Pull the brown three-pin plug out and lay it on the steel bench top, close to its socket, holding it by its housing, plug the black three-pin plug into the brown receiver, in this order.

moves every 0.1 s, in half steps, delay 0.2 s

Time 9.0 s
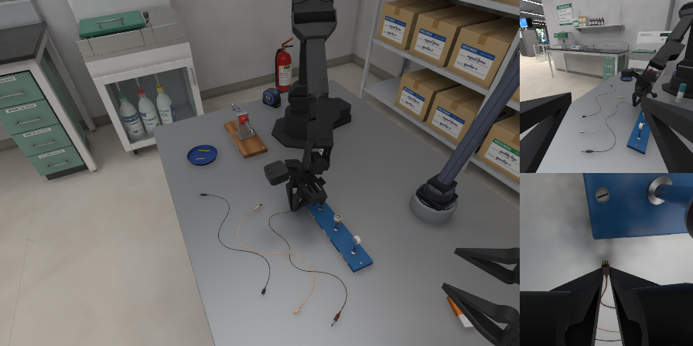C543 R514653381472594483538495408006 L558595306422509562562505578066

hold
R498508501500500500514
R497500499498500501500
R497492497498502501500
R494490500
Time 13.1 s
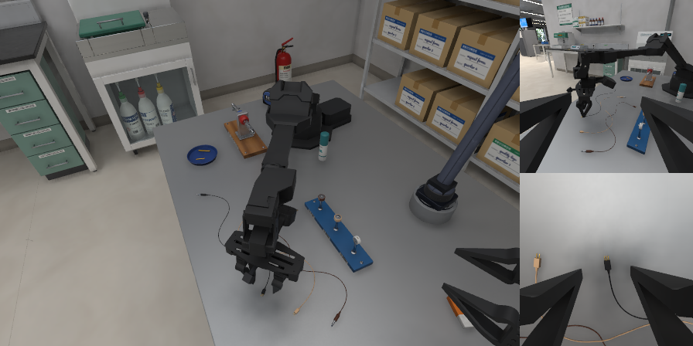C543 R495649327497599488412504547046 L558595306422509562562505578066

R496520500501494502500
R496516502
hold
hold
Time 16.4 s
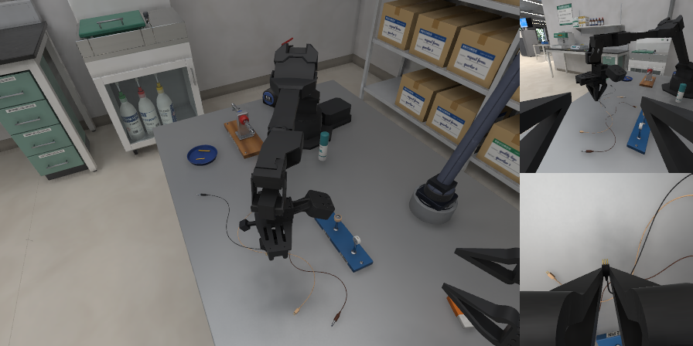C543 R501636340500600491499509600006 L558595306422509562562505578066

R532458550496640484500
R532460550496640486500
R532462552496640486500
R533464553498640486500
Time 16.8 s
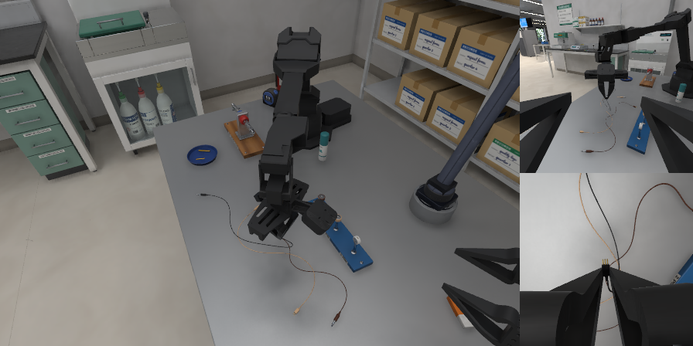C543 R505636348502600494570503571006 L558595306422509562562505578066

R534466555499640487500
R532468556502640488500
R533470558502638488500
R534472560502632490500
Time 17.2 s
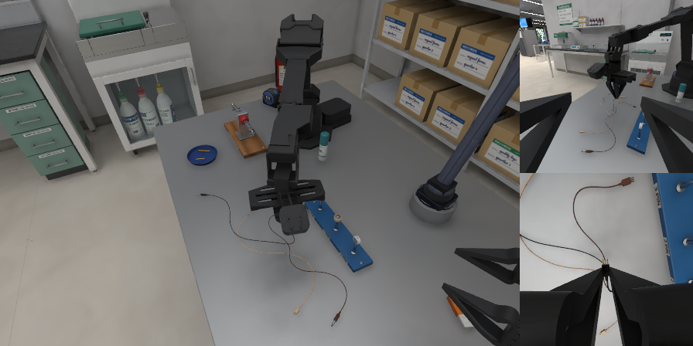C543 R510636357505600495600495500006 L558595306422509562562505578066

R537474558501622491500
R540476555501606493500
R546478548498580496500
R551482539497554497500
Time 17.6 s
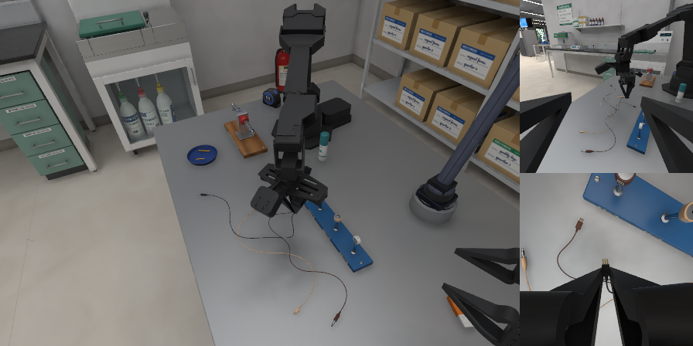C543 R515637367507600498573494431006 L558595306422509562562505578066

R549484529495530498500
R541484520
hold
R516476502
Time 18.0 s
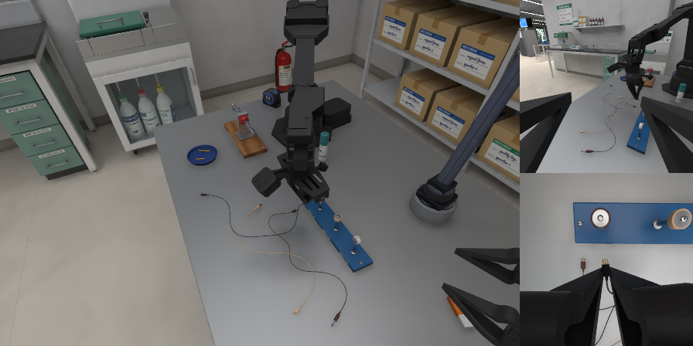C543 R521639374508600499542495409006 L558595306422509562562505578066

R507474497
hold
hold
R504478498490506502500
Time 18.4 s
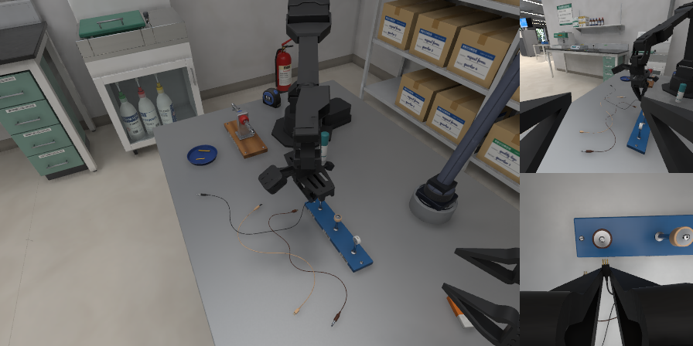C543 R524639376508600499540496409006 L558595306422509562562505578066

R503484501489510505500
hold
R502480499
hold
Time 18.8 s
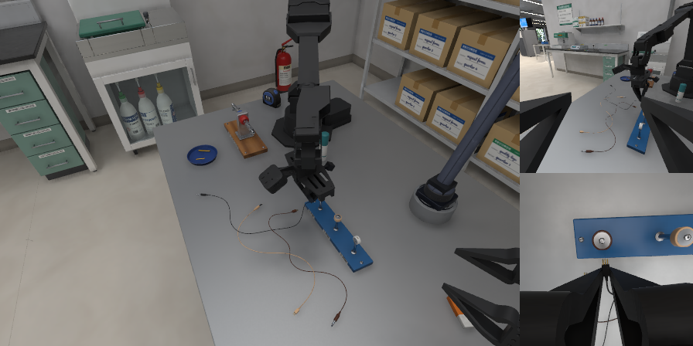C543 R525640376507600498538496408006 L558595306422509562562505578066

hold
R504474498
R506476500
R508476499
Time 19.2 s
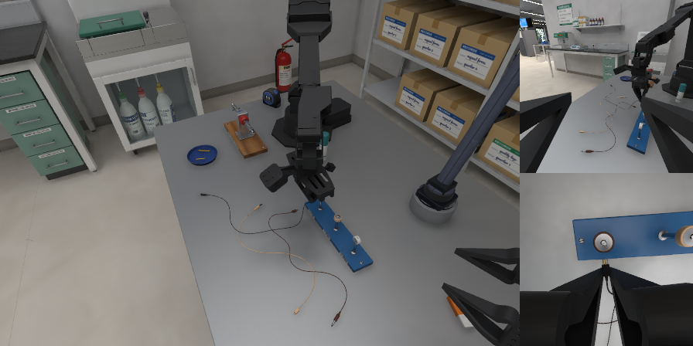C543 R525641377506600497537495407006 L558595306422509562562505578066

R510474498
hold
hold
hold
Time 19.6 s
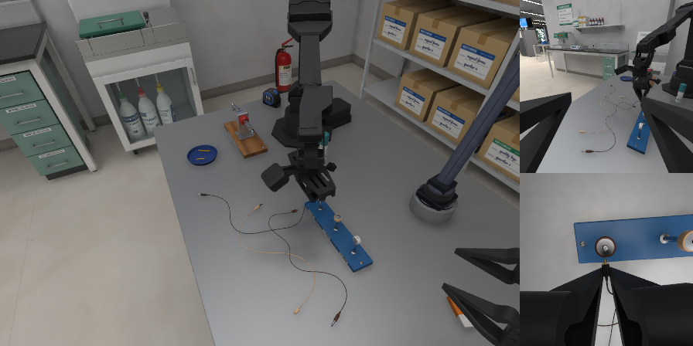C543 R525641378506600498536495407006 L558595306422509562562505578066

hold
R495482489494502500500
R489486485496502502500
R489488483
hold
R493492488
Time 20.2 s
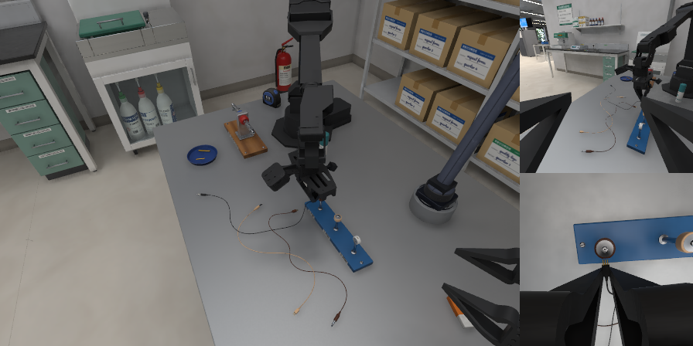C543 R526641378506600497536495407006 L558595306422509562562505578066

hold
R497490493
R501484497494500500500
R507478501492500501500
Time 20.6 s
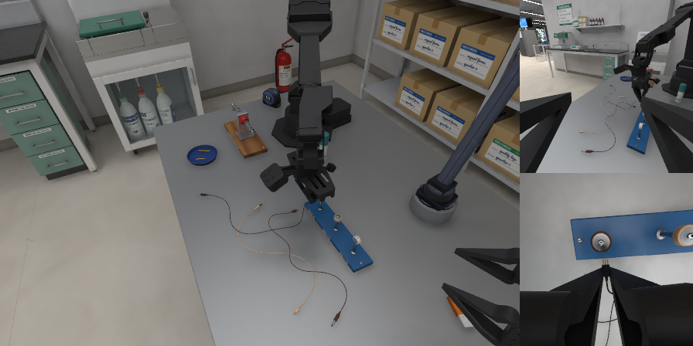C543 R525641376506600497536495407006 L558595306422509562562505578066

R508478503
R510476502491500499500
hold
R506474498
hold
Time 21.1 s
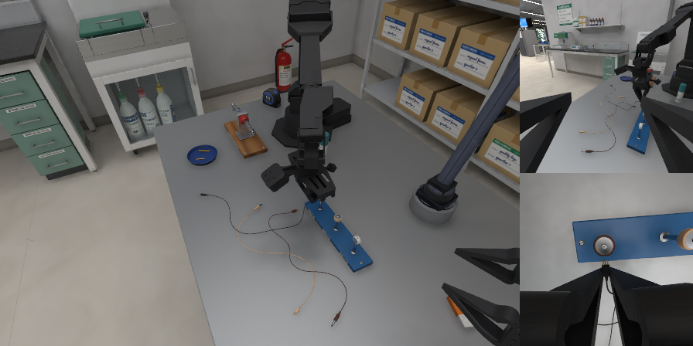C543 R525641377505600497536495407006 L558595306422509562562505578066

hold
R500466489
R498460486489500500500
R498458484
hold
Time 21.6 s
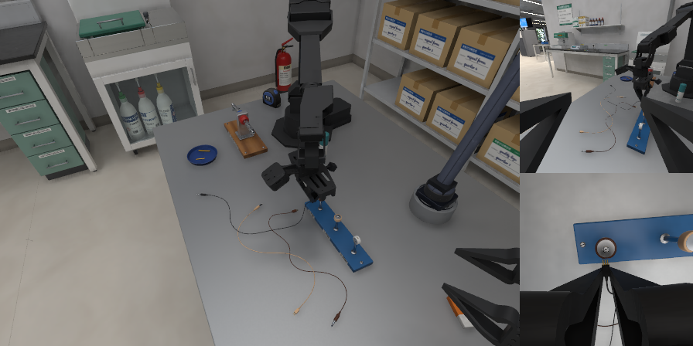C543 R526641378506600497536495407006 L558595306422509562562505578066

hold
hold
R501470493492500501500
R504474498
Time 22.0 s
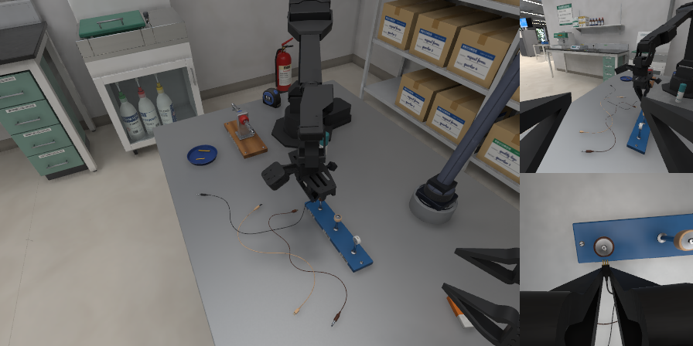C543 R525640377506600497536495407006 L558595306422509562562505578066

R507474501494500500500
hold
R506476500
hold
hold
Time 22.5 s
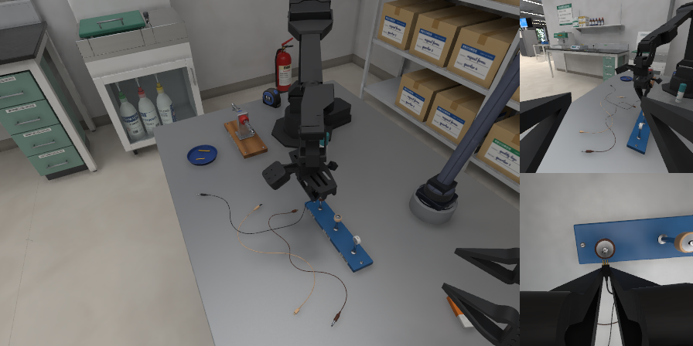C543 R526640378506600497536495407006 L558595306422509562562505578066

hold
R495482489494500500500
R489488483496500500500
R486490482
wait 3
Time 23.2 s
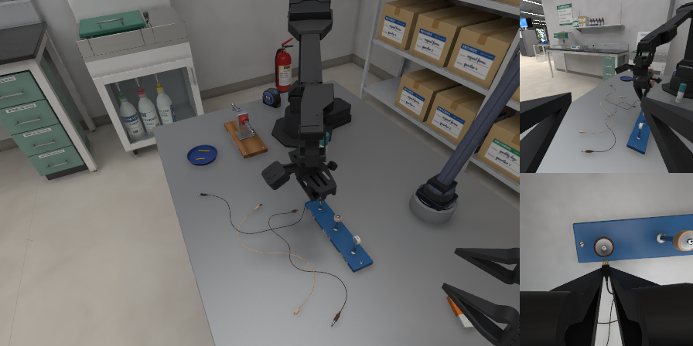C543 R525640377506600496536494407006 L558595306422509562562505578066

R501496497
R503500503498500501500
R504500505
hold
hold
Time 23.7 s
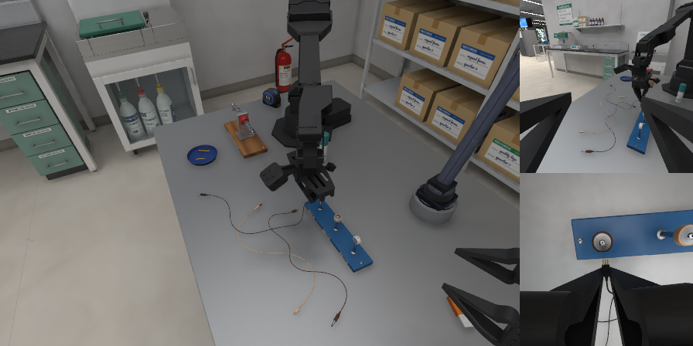C543 R525641377506600496536495407006 L558595306422509562562505578066

hold
R504484494494498500500
R506474493492498501500
R505470491489498500500
R505468491
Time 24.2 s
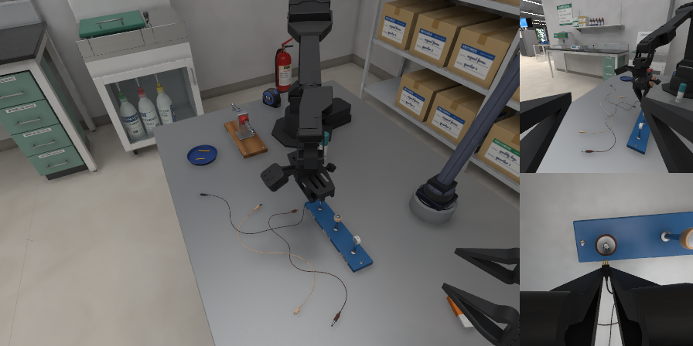C543 R525642378505600497536495407006 L558595306422509562562505578066

R505468491
hold
hold
hold
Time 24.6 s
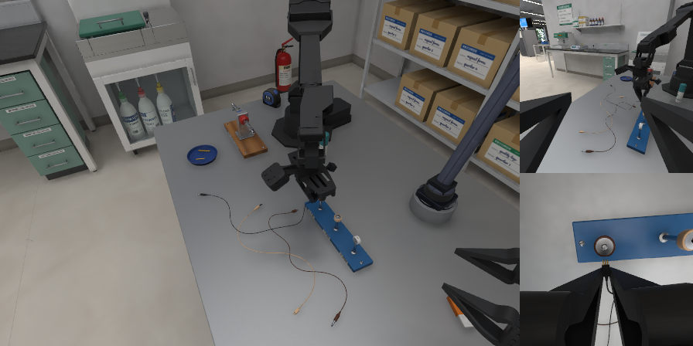C543 R525641377505600496536495407006 L558595306422509562562505578066

R504472494
R505470496
R507470497491498499500
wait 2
R506474498492498501500
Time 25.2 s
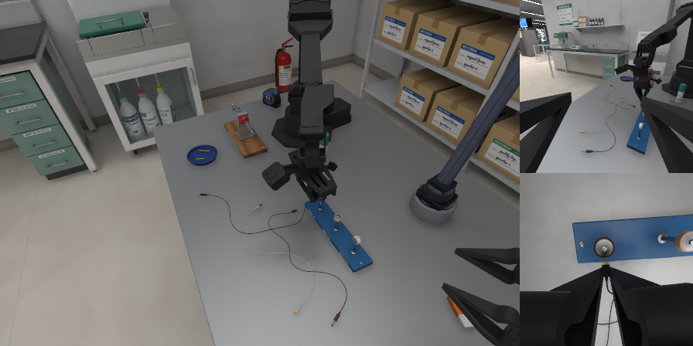C543 R526641377505600496537494407006 L558595306422509562562505578066

hold
hold
R504474498
R502476499
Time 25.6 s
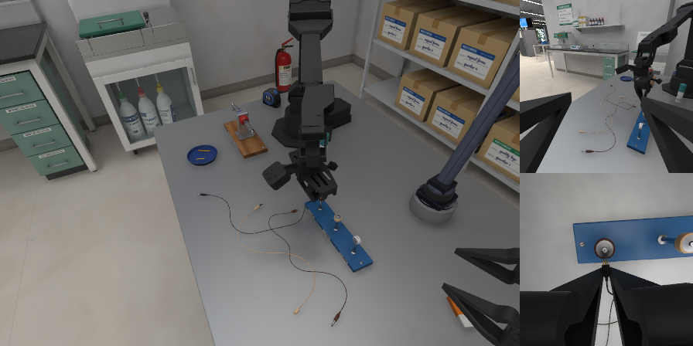C543 R526641378505600496537494407006 L558595306422509562562505578066

R504476500
R509476501
R516478502495498498500
R522478506
R531480507496496495500
R536482509498496494500
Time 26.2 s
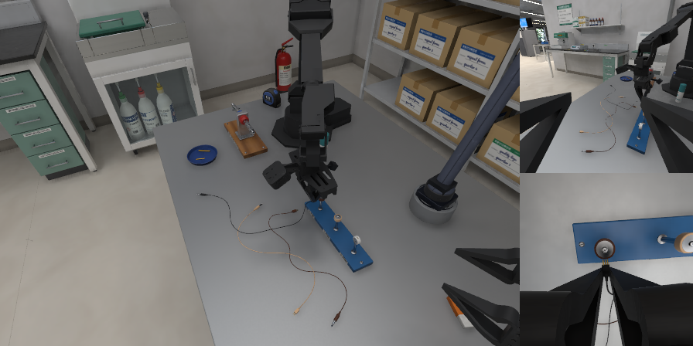C543 R526641378505600495537494407006 L558595306422509562562505578066

R536482509
R537482511
hold
hold
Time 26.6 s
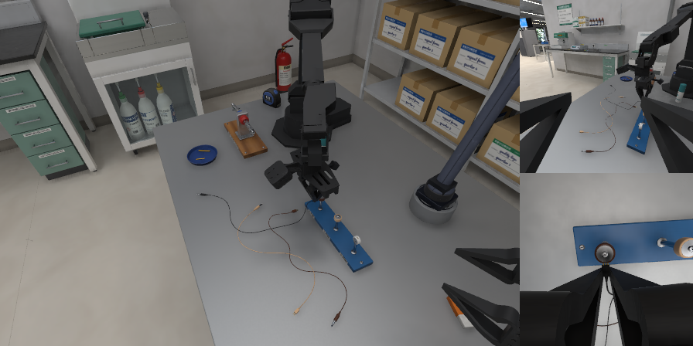C543 R527641378505600495537493407006 L558595306422509562562505578066

hold
R513484499498500496500
R501486493497502497500
R494486490496502500500
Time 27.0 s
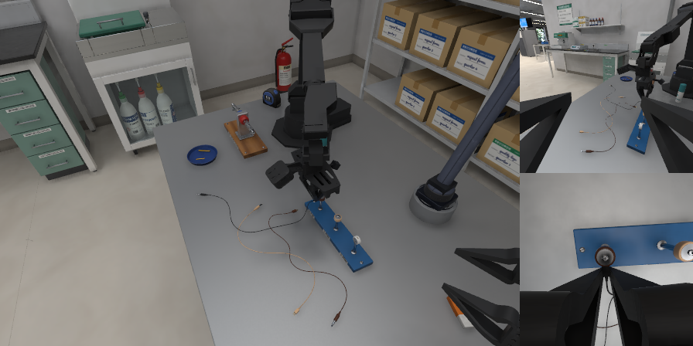C543 R527641378505600495537493407006 L558595306422509562562505578066

R488484488
R488484486
R488484486494502500500
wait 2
R494484490494502500522
R497484493494500500500
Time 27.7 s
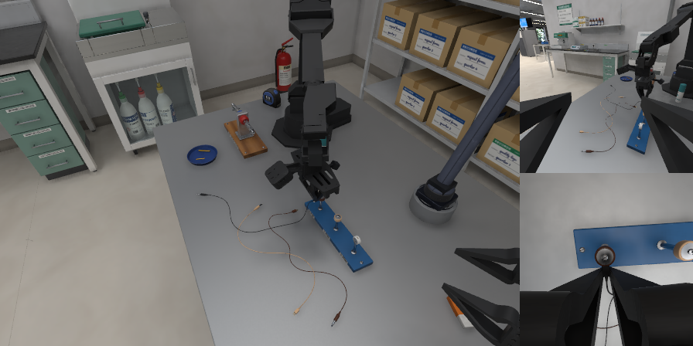C543 R527641378506600496537494407006 L558595306422509562562505578066

hold
R501484493
hold
hold
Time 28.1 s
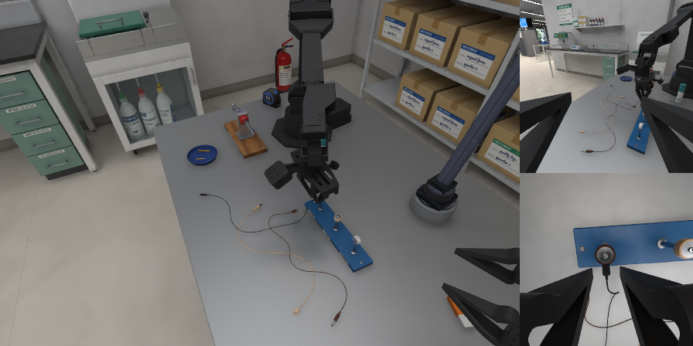C543 R527641378506600495537494407028 L558595306422509562562505578066

R501452493
R501420497491498499500
R498384520492498501500
R490362550491498499500
R478360583494498500500
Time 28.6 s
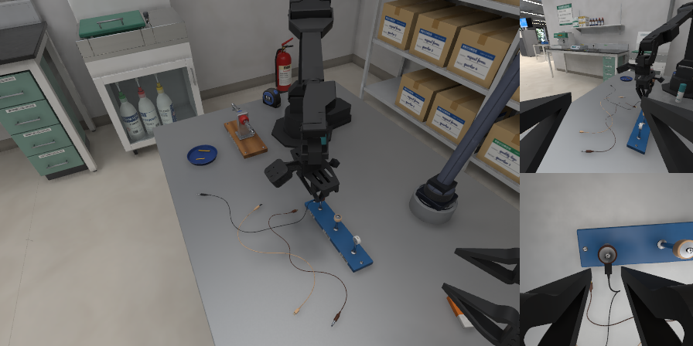C543 R527638379506600497537495407028 L558595306422509562562505578066

R468370606
R467394607496498500500
R468418589
R477444559
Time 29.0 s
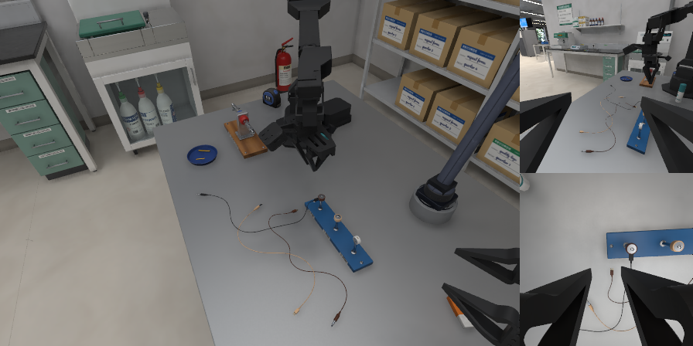C543 R525620390506600496538494408028 L558595306422509562562505578066

hold
hold
hold
hold
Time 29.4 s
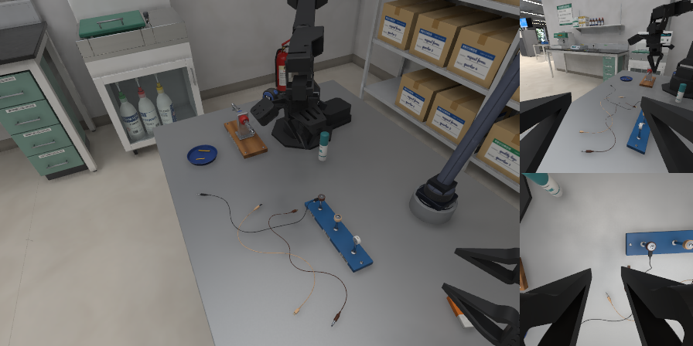C543 R521613399506600496539494408028 L558595306422509562562505578066

hold
hold
hold
hold
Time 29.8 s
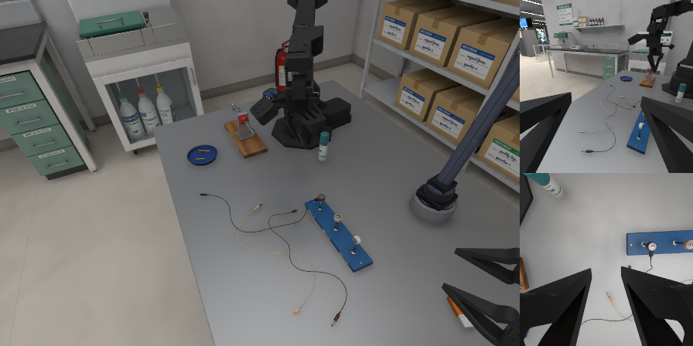C543 R521613399506600496539494408028 L558595306422509562562505578066

hold
hold
hold
hold
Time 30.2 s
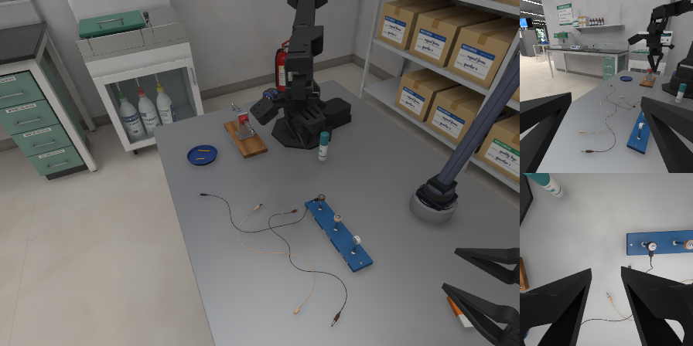C543 R521613399506600496539494408028 L558595306422509562562505578066

done
